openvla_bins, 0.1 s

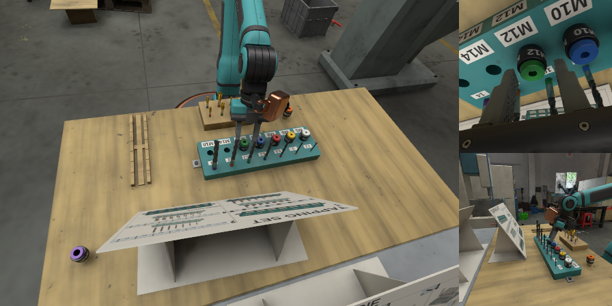R 51 -42 711, -9 81 58, 99 3 11, 40. Camera 627, 11 -55 -83

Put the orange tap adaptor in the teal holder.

140 117 134 128 128 128 110
